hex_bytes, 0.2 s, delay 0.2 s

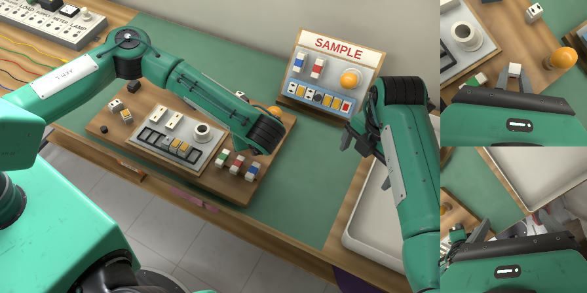R 277 723 467, -1 100 0, 56 1 -83, 110. L 36 880 659, -17 81 56, 96 0 29, 23. Camera 942, -3 81 58, 100 4 0

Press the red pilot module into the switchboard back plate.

8007FC7FF8008008000008218028017F84E07FAFFF
